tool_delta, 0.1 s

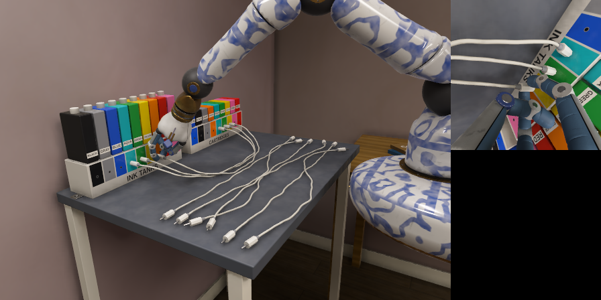R -189 295 875, -48 82 32, -69 -57 45, 19, tips 0 28 102, 13 3 148, -11 3 148. Base. Camera 352, -1 31 95, 100 4 0

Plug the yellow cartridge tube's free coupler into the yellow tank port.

R500501501501500500485t500500500i487498494m512499495 B500500500
